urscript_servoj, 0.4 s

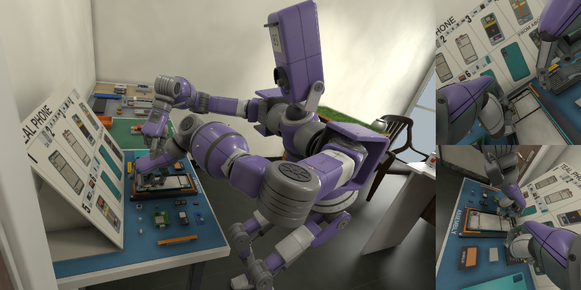R joints 112 43 -60 100 85 -84 -2, 546 -121 65, -8 -12 -99, 57 81 -14, 0, tips 33 78 94, 28 110 121, 5 40 64, -10 37 59. L joints 127 29 -90 105 53 -80 79, 589 27 27, 5 -2 -100, -100 0 -5, 6, tips 17 -31 106, 19 -61 108, 7 -44 70, -10 -41 62. Torso joints 290. Base. Camera 643 568 442, -38 -82 -42, -93 34 17
servoj([1.9633, 0.7544, -1.0464, 1.7446, 1.4854, -1.4614, -0.0284]) # right
rq_move(255) # right
set_thumb([0.033, 0.078, 0.094]) # right
set_index([0.028, 0.110, 0.121]) # right
set_middle([0.005, 0.040, 0.064]) # right
set_ring([-0.010, 0.037, 0.059]) # right
servoj([2.2177, 0.5050, -1.5775, 1.8269, 0.9276, -1.3982, 1.3843]) # left
rq_move(238) # left
set_thumb([0.017, -0.031, 0.106]) # left
set_index([0.019, -0.061, 0.108]) # left
set_middle([0.007, -0.044, 0.070]) # left
set_ring([-0.010, -0.041, 0.062]) # left
set_torso([0.290])
set_base([0.000, 0.000, 0.0000])

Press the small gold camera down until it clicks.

set_thumb([0.032, 0.078, 0.095]) # right
set_index([0.029, 0.109, 0.122]) # right
servoj([2.2404, 0.5645, -1.5549, 1.8517, 1.0023, -1.2883, 1.1871]) # left
rq_move(231) # left
set_thumb([0.017, -0.030, 0.106]) # left
set_index([0.018, -0.064, 0.108]) # left
set_middle([0.006, -0.044, 0.074]) # left
set_ring([-0.010, -0.041, 0.066]) # left
set_base([0.000, 0.000, -0.0002])
